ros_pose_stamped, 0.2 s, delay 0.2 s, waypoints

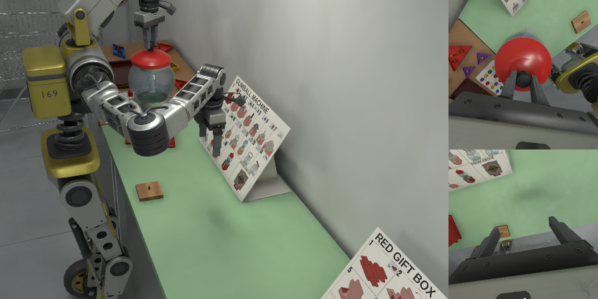R 341 -331 277, 0 0 -100, 0 -100 0, 102. L 303 176 395, 1 -1 -100, -81 -58 0, 28. Base. Camera -104 -1436 1024, 34 77 -54, 93 -38 5
right_pose: {position: {x: 0.3411, y: -0.3306, z: 0.2769}, orientation: {x: 1.000, y: 0.000, z: 0.001, w: 0.001}}
right_gripper: {position: 0.1015}
left_pose: {position: {x: 0.3028, y: 0.1761, z: 0.3952}, orientation: {x: 0.889, y: -0.457, z: 0.004, w: 0.002}}
left_gripper: {position: 0.0281}
base: {forward: 0.0000, left: 0.0000, turn_left: 0.000}

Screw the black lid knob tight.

right_pose: {position: {x: 0.3402, y: -0.3303, z: 0.2763}, orientation: {x: 1.000, y: 0.002, z: -0.001, w: 0.000}}
left_pose: {position: {x: 0.3018, y: 0.1762, z: 0.3956}, orientation: {x: 0.897, y: -0.442, z: 0.005, w: 0.001}}
left_gripper: {position: 0.0381}
base: {forward: -0.0007, left: 0.0000, turn_left: 0.000}
